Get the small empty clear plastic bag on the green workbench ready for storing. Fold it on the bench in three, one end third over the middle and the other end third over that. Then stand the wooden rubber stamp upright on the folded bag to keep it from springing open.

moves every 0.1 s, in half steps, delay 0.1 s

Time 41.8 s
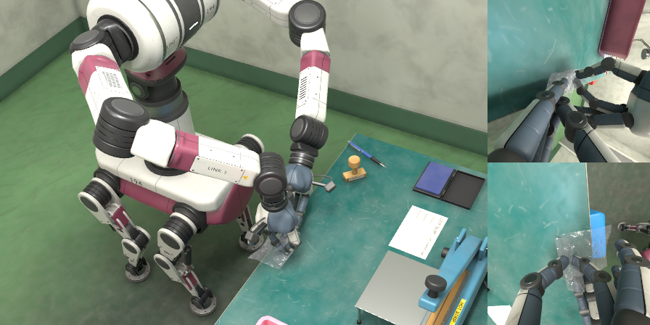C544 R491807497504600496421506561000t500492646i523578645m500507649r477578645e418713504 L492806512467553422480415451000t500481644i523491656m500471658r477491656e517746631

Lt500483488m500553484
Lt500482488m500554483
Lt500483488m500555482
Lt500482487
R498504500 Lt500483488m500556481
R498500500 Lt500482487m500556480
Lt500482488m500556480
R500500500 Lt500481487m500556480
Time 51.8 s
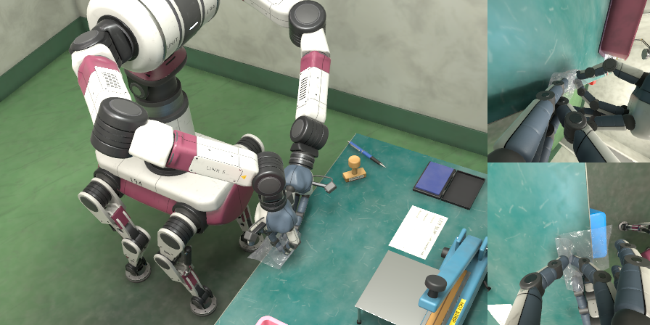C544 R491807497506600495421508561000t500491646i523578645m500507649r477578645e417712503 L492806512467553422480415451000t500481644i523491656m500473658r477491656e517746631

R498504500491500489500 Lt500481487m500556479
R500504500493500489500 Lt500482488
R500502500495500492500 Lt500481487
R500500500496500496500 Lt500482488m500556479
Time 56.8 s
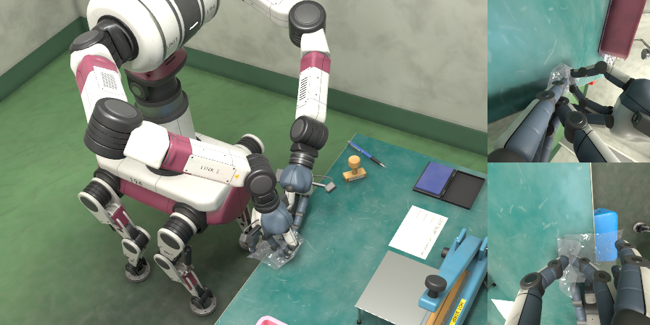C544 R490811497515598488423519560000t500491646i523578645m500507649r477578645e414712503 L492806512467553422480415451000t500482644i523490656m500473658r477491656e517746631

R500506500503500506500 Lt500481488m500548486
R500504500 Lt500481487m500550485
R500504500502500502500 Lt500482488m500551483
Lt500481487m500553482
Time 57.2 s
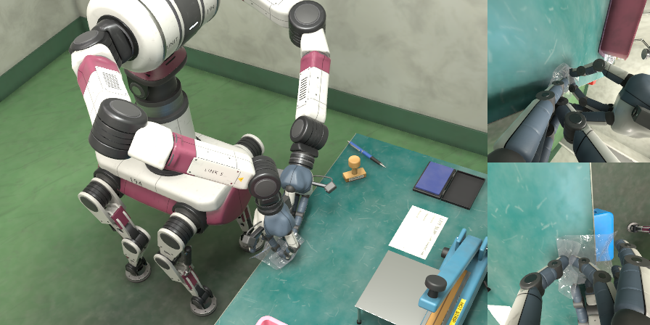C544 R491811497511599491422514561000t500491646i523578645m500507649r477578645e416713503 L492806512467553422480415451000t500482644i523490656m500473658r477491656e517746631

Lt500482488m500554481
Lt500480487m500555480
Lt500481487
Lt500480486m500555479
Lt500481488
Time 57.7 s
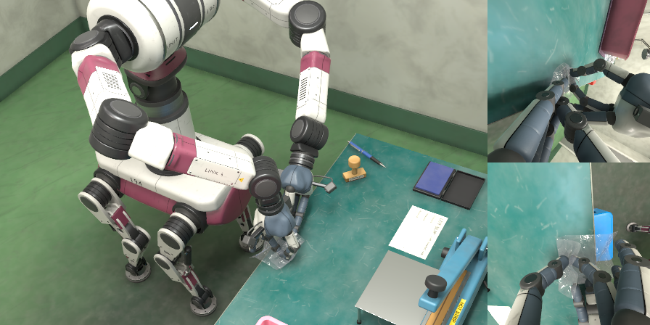C544 R491811497511599492422514561000t500491646i523578645m500507648r477578645e416713503 L492806512467553422480415451000t500483645i523490656m500474658r477491656e517746631

Lt500479486m500555479
Lt500480487m500526495
Lt500480487m500522496
L500500500t500481488m500525496
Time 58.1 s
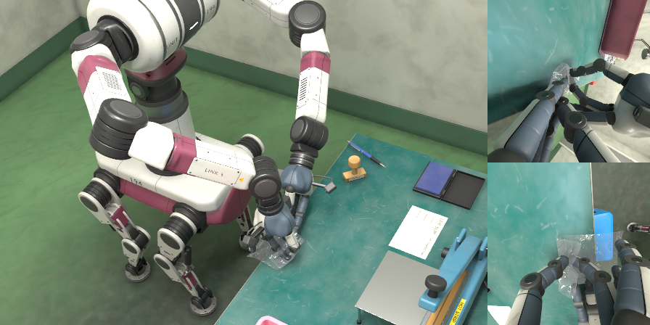C544 R491811497511599492422514561000t500491646i523578645m500507649r477578645e416713503 L492806512467553422480415451000t500482644i523490656m500473658r477491656e517746631

L502498504t500482488m500528495
L505496508t500483489m500531494
L509490515t500484489m500534494
L516484519m500537493
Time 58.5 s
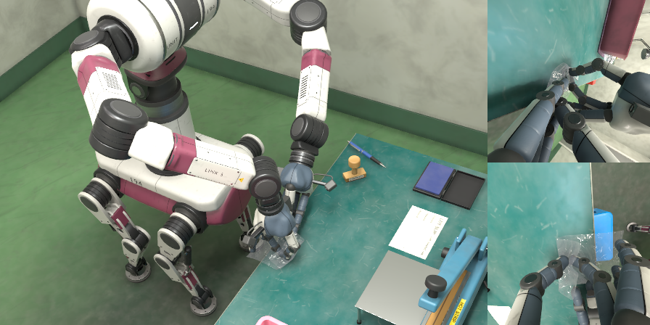C544 R491811497511599492422514561000t500491646i523578645m500507649r477578645e416713503 L493805513467553422480415451000t500479643i523490656m500470658r477491656e518745632

L524482522502498504500m500522498
L531478517505492510500t500482488m500516499
L532472503508488519500t500483488m500514499
L531472491510486523500t500484488m500512500
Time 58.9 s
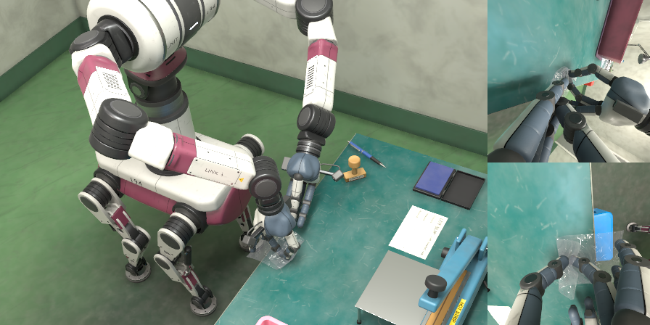C544 R491811497511599492422514561000t500491646i523578645m500507649r477578645e416713503 L498801517467553422486416448000t500479643i523490656m500467658r477491656e522741636

L530474480510484525500t500485487
L522480472510482527500t500486487m500512500
L517486465510482525500t500485486e474508474
Re496510498 L511494469508486521500t500485485m500512500
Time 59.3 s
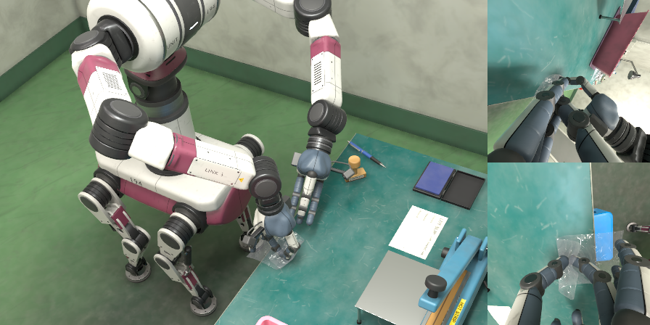C544 R491811497511599492422514561000t500491646i523578645m500507649r477578645e416713503 L504796512467553422509419442000t500479642i523490656m500466658r477491656e521739634

L508496477507490515500
L503500486505494508500t500485485m500510500
L503498492502496504500t500487487m500509500
L500500498t500487486
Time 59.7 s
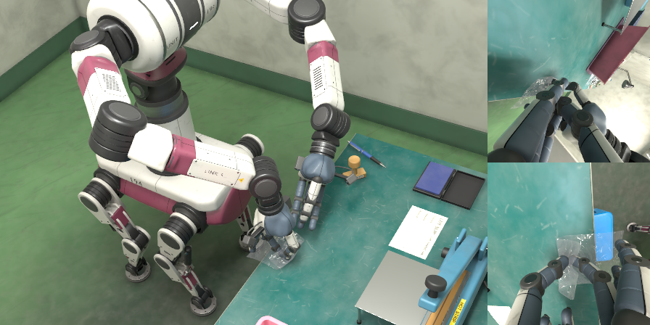C544 R491811497511599491422514561000t500491646i523578645m500507648r477578645e416714503 L505795508467553422520423439000t500480641i523490656m500467658r477491656e517741629

Lt500487487m500509500
Lt500488488m500508500
Lt500486487
R500502500
Lm500507500
hold
Lt500487488
Lm500507500
Lt500488489m500506500
hold
Lt500489490m500506499
Lt500488489m500507499
Lt500488490m500508499
Lm500508498
Lt500487490m500508498
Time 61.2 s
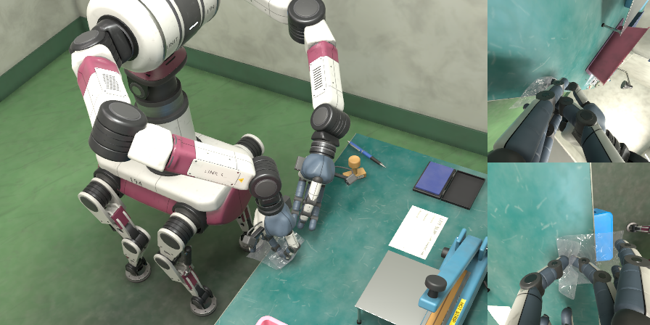C544 R491811497511599492422514561000t500491646i523578645m500507649r477578645e416714503 L505795508467553422521423439000t500481640i523490656m500466658r477491656e517741629

Lm500506498
Lt500491493m500510498
Lt500492493m500511499
Lt500492492
L500502498
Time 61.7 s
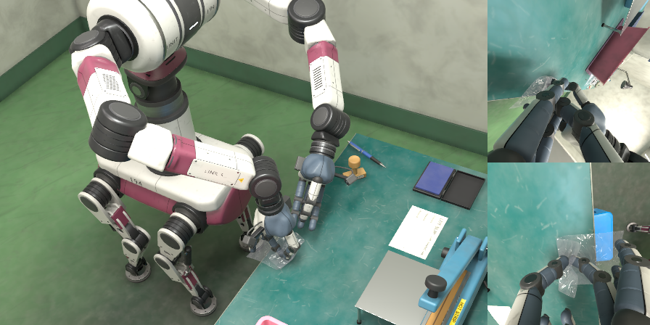C544 R491811497511599492422514561000t500491646i523578645m500507649r477578645e416714503 L505795508467553422521423439000t500476637i523490656m500468656r477491656e517741629

L499506494
L497510486t500490490
L496512480t500493493m500510500
L494514481t500493493
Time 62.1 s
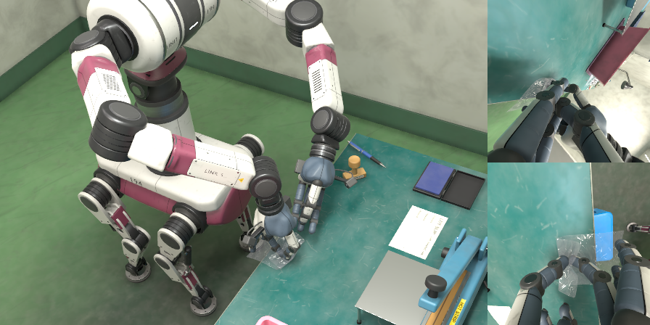C544 R491811497511599491422514561000t500491646i523578645m500507648r477578645e416714503 L504796506467553422521423439000t500476636i523490656m500468656r477491656e515742627

L495516490t500492493m500513499
L498516496t500493493m500511500
L498512498t500491492m500512499
L498512500t500493493m500510499
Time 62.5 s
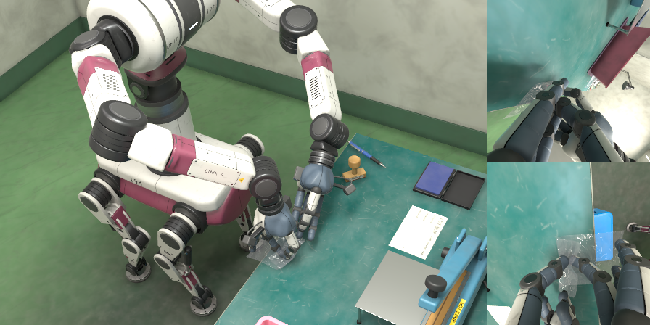C544 R491811497511599491422514561000t500491646i523578645m500507648r477578645e416714503 L504799504467553422521423439000t500477637i523490656m500468657r477491656e511745624

L498514502t500490492m500513499
L500512504t500490493
L500508502t500487492m500516499
L500506502t500488493m500517499
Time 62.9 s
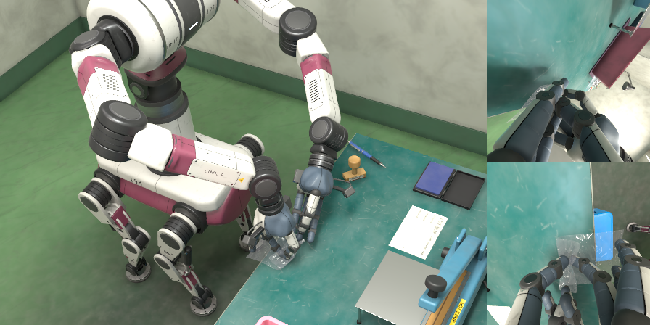C544 R491811497511599492422514561000t500491646i523578645m500507649r477578645e416714503 L503802504467553422521423439000t500476637i523490656m500468656r477491656e510747624

Lt500487492m500520499
Lm500522499
hold
Lt500486489m500526498
Lt500486489m500529497
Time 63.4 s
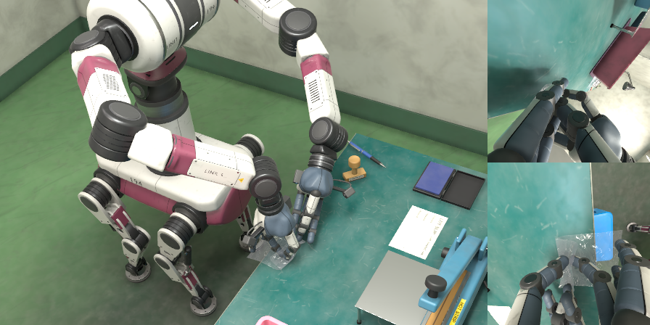C544 R491811497511599492422514561000t500491646i523578645m500507648r477578645e416714503 L503802504467553422521423439000t500475640i523490656m500464658r477491656e510747624

Lt500487491m500532497
Lt500487490m500533496
Lt500487490
L500504500t500486489
L498506502t500486490m500534496
L498508504t500485489m500528497
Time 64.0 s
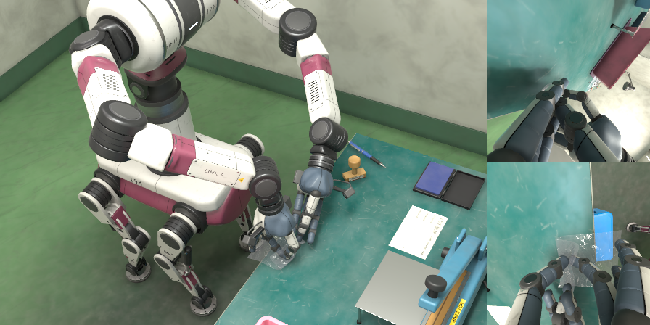C544 R491811497511599492422514561000t500491646i523578645m500507649r477578645e416714503 L503802504467553422521423439000t500476641i523490656m500465658r477491656e510747624

L498510504t500485489m500531497
L500512504t500488491m500533496
L500512504m500537495
L500510504m500540494
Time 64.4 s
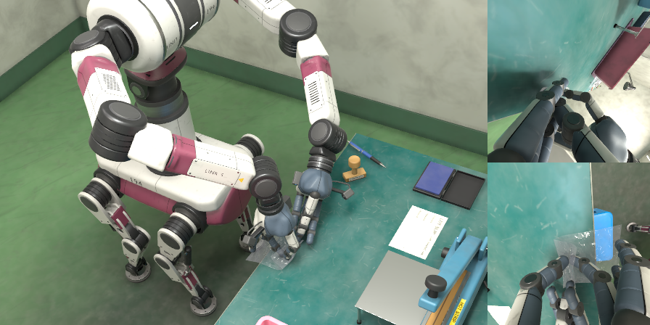C544 R491811497511599492422514561000t500491646i523578645m500507649r477578645e416714503 L503804505467553422521423439000t500476641i523490656m500465658r477491656e510748625

L500510504m500542493
L500508502t500486490m500543491
Lm500544490
Lm500546489
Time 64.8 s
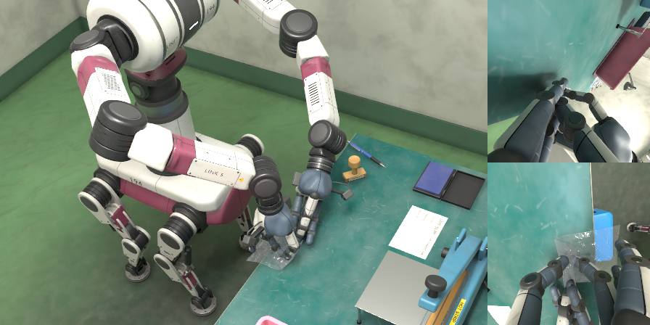C544 R491811497511599491422514561000t500491646i523578645m500507648r477578645e416714503 L503806506467553422521423439000t500478643i523490656m500469658r477491656e510749626

Lt500484488m500549487
Lt500485489m500551486
Lm500553484
Lt500484489m500554483
Lm500554483
Lm500554482
Lt500484489m500555482
R500500500t500511495i500501499m500482492r500501499 Lm500555481
R500496500t500503497i500509495m500493495r500509495 Lt500483488
R500492498t500492499i500514492m500507498r500514492 L500502500t500484489m500555481
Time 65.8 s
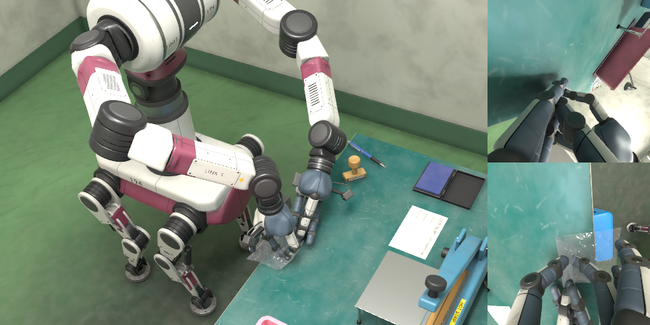C544 R491811497511599492422513561000t500491646i523578645m500507649r477578645e416714503 L503806506467553422521423439000t500479643i523490656m500471658r477491656e510749625

R500492498t500487499i500518489m500514498r500518489 Lm500555481
R500494500t500486499i500516489m500515499r500516489 Lt500483488
R500494500t500491500i500511491m500510500r500511491 Lt500484489
R500492500t500496500i500506495m500504500r500506495
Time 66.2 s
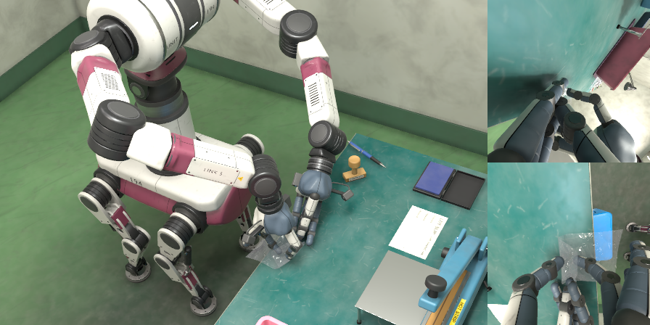C544 R491810497511599492422514561018t500482645i523596634m500517646r477596634e415713503 L503806506467553422521423439000t500479643i523490656m500471658r477491656e510749626

R500490502 Lt500483488
R496486502 Lt500485489
R492478503500500498500
R485476509499498494500 Lt500483488
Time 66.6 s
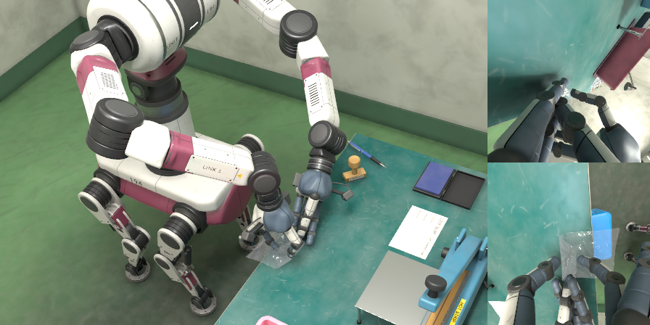C544 R490808497511599491422514561026t500478645i523602629m500521646r477602629e414711503 L503806506467553422521423439000t500479643i523490656m500471658r477491656e510749626

R473482514499494486500 Lt500483488m500546487
R458494521498492480500 Lm500522497
R448504524498490474500 Lt500482488m500514499
R445508527498488472500e395518487 Lt500484489m500517498
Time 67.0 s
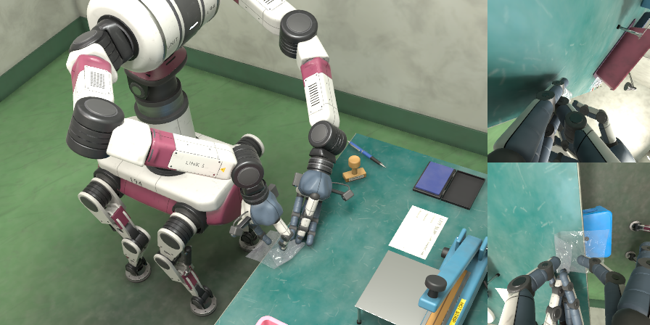C544 R485804499520597491421522558026t500478645i523602629m500521646r477602629e403709500 L503806506467553422521423439000t500480643i523490656m500471658r477491656e510749626

R445512527498488472500e394532491 L500504500m500521498
R454518524496490472500 Lm500525497
R468526517494492473500 Lm500528496
R481532508490496477500 Lm500531496
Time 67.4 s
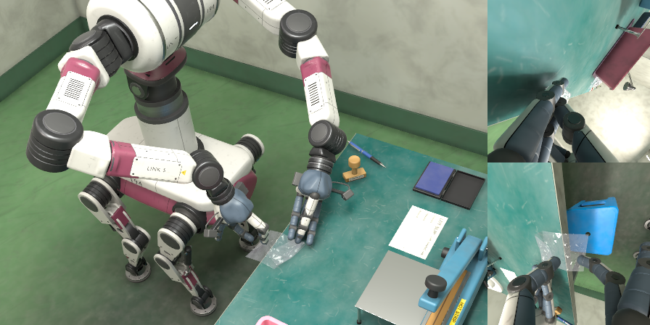C544 R474806505541591491424540551026t500478645i523602629m500521646r477602629e382714499 L503805506467553422521423440000t500477642i523490656m500468658r477491656e510749626

R490540503490498481500 Lm500534495
R498538502491498485500 Lm500535494
R500530500493500489500 Lm500537493
R498518500495500492500 Lm500539492
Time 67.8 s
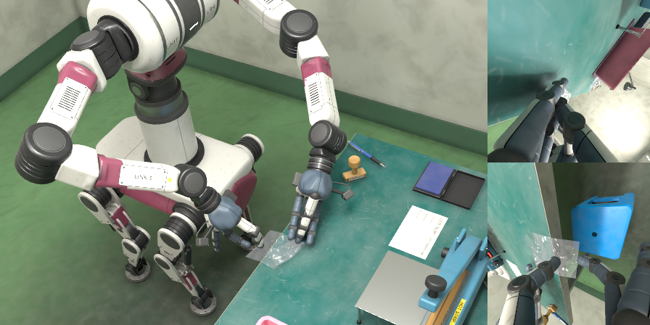C544 R472814507554583486429554546026t500478645i523602629m500521646r477602629e376722499 L503806506467553422521423439000t500478643i523490656m500468658r477491656e511749625

R498508500 Lt500484489m500542491
Lt500485490m500544490
Lm500547488
Lm500549487
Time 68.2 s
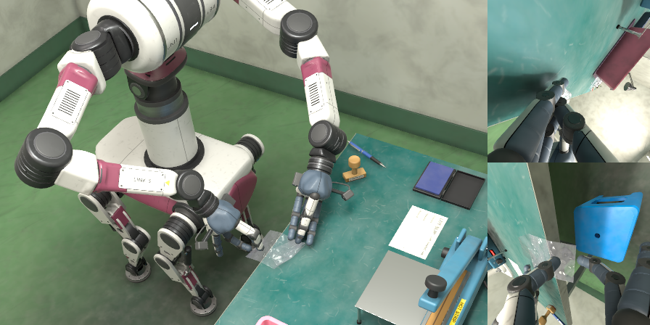C544 R472816507557581484431557544026t500478645i523602629m500521646r477602629e375724499 L503806506467553422521423439000t500479643i523490656m500470658r477491656e511749625

Lm500551486
Lm500553484
Lm500554483
Lm500554483
Lt500483488m500555482
Lt500484489m500555481
L498500500m500556481
L496500502t500483488m500547487
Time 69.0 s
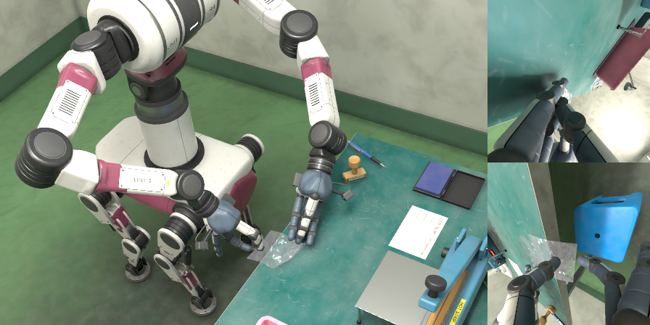C544 R472816507557581484431557544026t500478645i523602629m500521646r477602629e375724499 L503806506467553422521423439000t500480643i523490656m500471658r477491656e510749625

L496500504t500483489m500522497
L496502506t500482488m500515499
L494502505t500484489m500515499
L491506507t500486490m500519498
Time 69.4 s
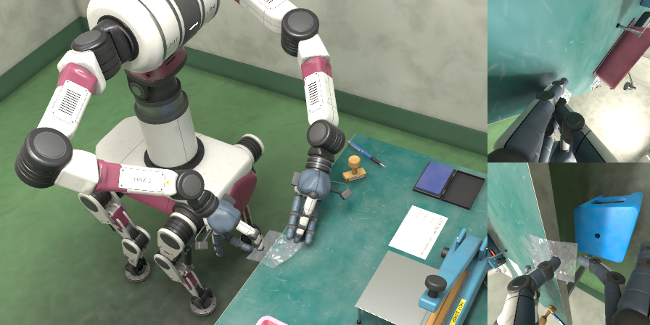C544 R472816507557581484431557544026t500478645i523602629m500521646r477602629e375724499 L502805506467553422521423440000t500478642i523490656m500467658r477491656e511749626

L491506507m500522498
L492506505m500525497
L492504505m500528496
Lt500484488m500530495
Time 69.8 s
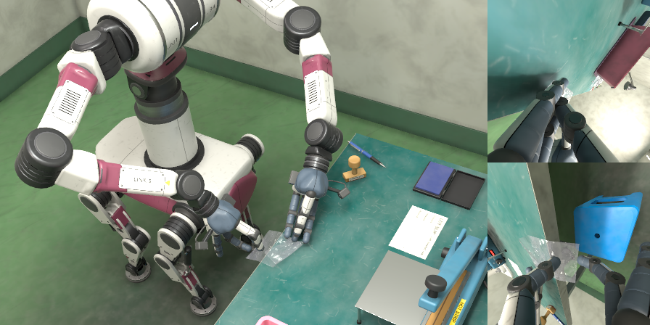C544 R472816507557581484431557544026t500478645i523602629m500521646r477602629e375724499 L501806507467553422521423440000t500479643i523490656m500469658r477491656e513748627

L496504504t500485489m500533494
L496502502m500535493
Lt500484489m500537493
Lm500539492
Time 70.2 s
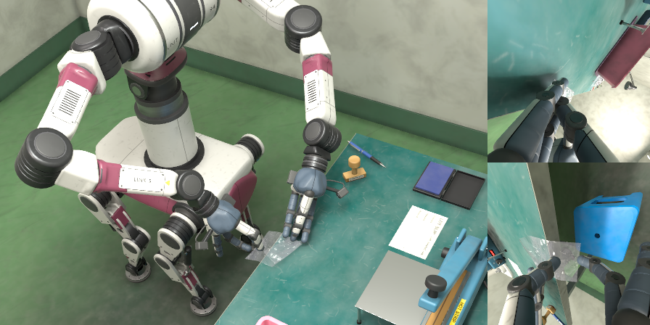C544 R472816507557581484431557544026t500478645i523602629m500521646r477602629e375724499 L500806508467553422521423439000t500479643i523490656m500470658r477491656e514748628

Lm500541491
Lm500543490
Lm500545488
Lm500548487
Lm500550486
L502502498t500482488m500552484
L504502496t500484489m500553483
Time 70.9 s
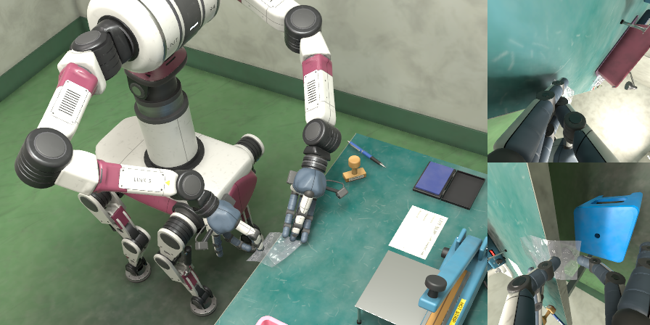C544 R472816507557581484431557544026t500478645i523602629m500521646r477602629e375724499 L500806508467553422521423439000t500480643i523490656m500471658r477491656e514747628

L508500495t500482488m500554483
L511500493t500483489m500554482
L511500493t500482488m500542489
L509500493t500484489m500520497
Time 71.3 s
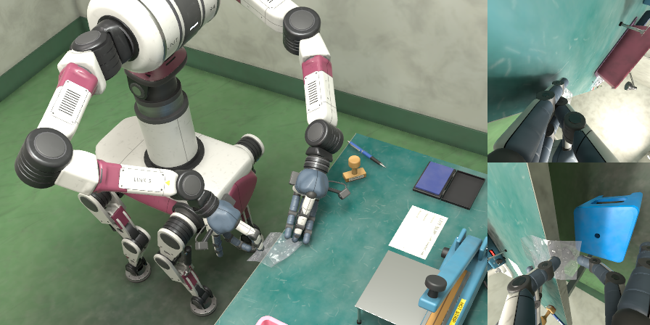C544 R472816507557581484431557544026t500478645i523602629m500521646r477602629e375724499 L501806507467553422521423439000t500480644i523490656m500471658r477491656e512748627

L509500493m500519498
L511502493m500523497
L513504493t500485490m500527496
L513506491t500484489m500530496
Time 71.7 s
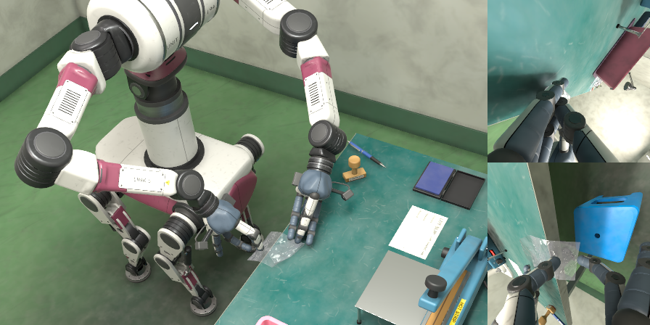C544 R472816507557581484431557544026t500478645i523602629m500521646r477602629e375724499 L503806505467553422521423439000t500478643i523490656m500468658r477491656e510749625

L511504491t500485490m500532495
L511504491500500498500m500535494
L513504491m500538493e475508486
L511504493m500540492e477508488
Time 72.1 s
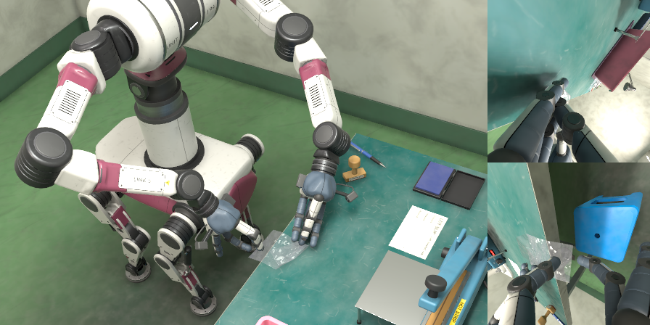C544 R472816507557581484431557544026t500478645i523602629m500521646r477602629e375724499 L505806504466553422521423439000t500478642i523490656m500469658r477491656e507750622

L506504497m500542491e485504491
L504504498m500544490
Lm500546488
Lm500548487
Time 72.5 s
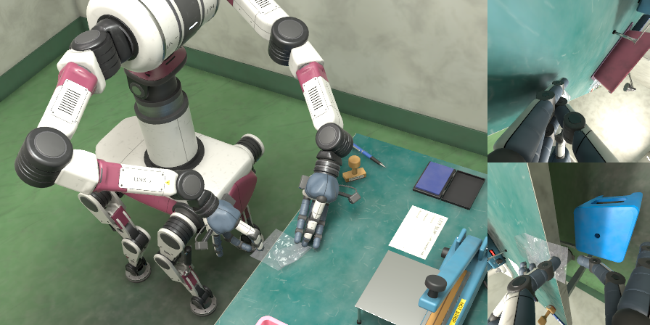C544 R472816507557581484431557544026t500478645i523602629m500521646r477602629e375724499 L506806503467553422521423439000t500479643i523490656m500470658r477491656e503751621

Lt500483488m500550486
Lm500552484
L500500498t500484489m500553483
L500496500t500482487m500553483
L498492500t500483488m500549485
L498492502t500481487m500522497
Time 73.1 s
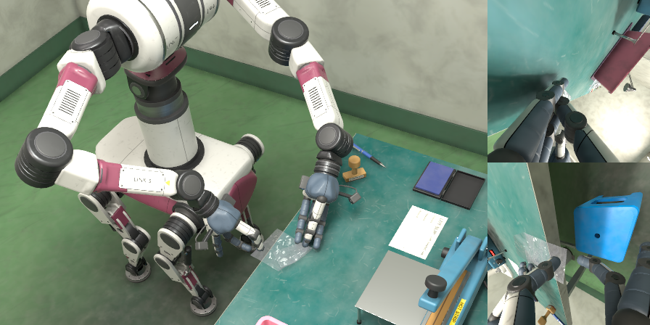C544 R472816507557581484431557544026t500478645i523602629m500521646r477602629e375724499 L507806503467553422520423439000t500481644i523490656m500472658r477491656e504751621

L496494504t500482488m500514498
L493498507t500481487m500513499
L493500507m500515499
L493500507t500487491
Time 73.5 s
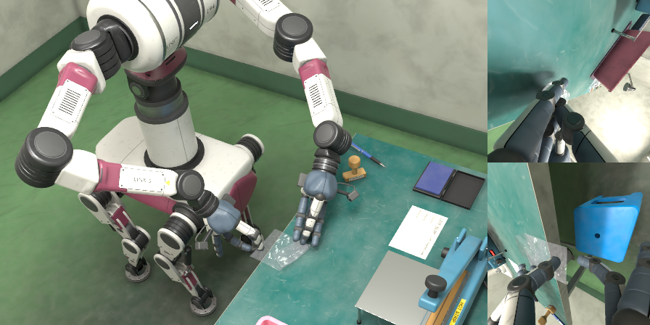C544 R472816507557581484431557544026t500478645i523602629m500521646r477602629e375724499 L506805504467553422520423439000t500476641i523490656m500465658r477491656e507749623

L491500507m500518499
L491500507
L493500507
L492500505
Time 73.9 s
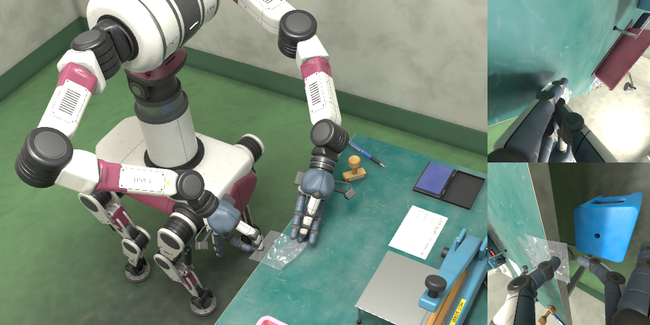C544 R472816507557581484431557544026t500478645i523602629m500521646r477602629e375724499 L504805505467553422520423439000t500476641i523490656m500465658r477491656e510749625

L494504505
L498506504
L498508502
L498508500m500520499
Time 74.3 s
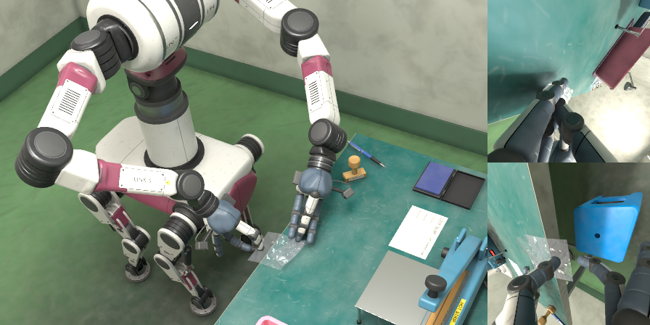C544 R472816507557581484431557544026t500478645i523602629m500521646r477602629e375724499 L503805506467553422520423439000t500476641i523490656m500465658r477491656e511748626

L498508500m500523498
Lm500525498
Lm500528497
Lm500530496
Lm500532495
R502494498500504500500 Lm500534495
R504484498502508504500 Lm500537493
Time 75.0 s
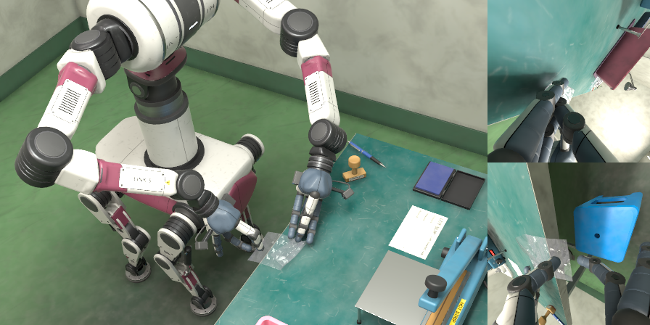C544 R472816507557581484431557544026t500478645i523602629m500521646r477602629e375724499 L503806507467553422521423439000t500478642i523490656m500468658r477491656e511749626

R510472497505514508500 Lm500539492
R516462495509522511500 L500504498m500541492
R524464496511530511500 Lm500543490
R533474495513532513500 Lm500545489
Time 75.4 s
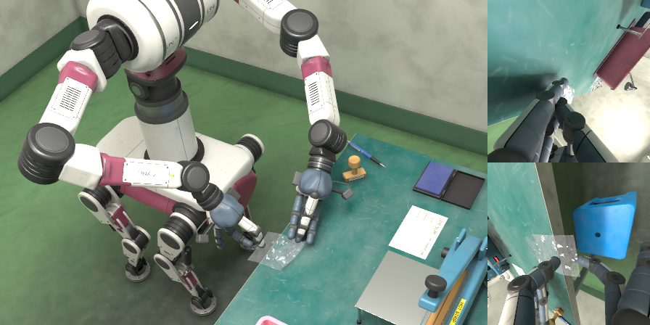C544 R473811506551584482433552554026t500478645i523602629m500521646r477602629e378720499 L503806506467553422521423439000t500479643i523490656m500469658r477491656e511749626

R539484493513534513500e562486497 Lt500483488m500546488
R541488493513534511500 Lt500484489m500549487
R541494495511530509500 Lm500551485
R541498495509526507500 Lm500552484
